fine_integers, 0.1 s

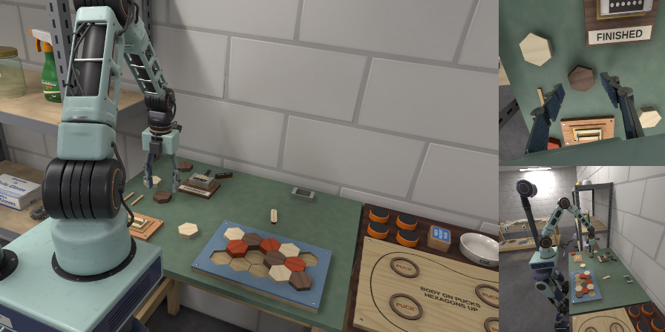R 466 133 46, -1 0 -100, 19 -98 -1, 72. Base. Camera -383 -426 657, 84 27 -47, 35 -93 8
46627,13290,4648,-31231,-2957,128,7194,0,0,0

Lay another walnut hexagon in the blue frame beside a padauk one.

46627,13290,4448,-31229,-2958,120,7195,-12,-22,-4
